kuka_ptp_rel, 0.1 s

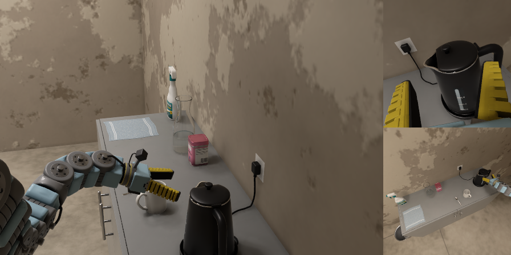R joints -56 9 -12 18 -87 -24 72, 555 467 245, 94 -6 -35, -6 -100 0, 92. Torso joints 487. Base. Camera 314 -641 929, 23 89 -40, 97 -25 0

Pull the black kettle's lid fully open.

PTP_REL {A1 0.04, A2 0.16, A3 0.97, A4 -0.41, A5 -0.06, A6 0.35, A7 1.79}
GRIP(79.8)
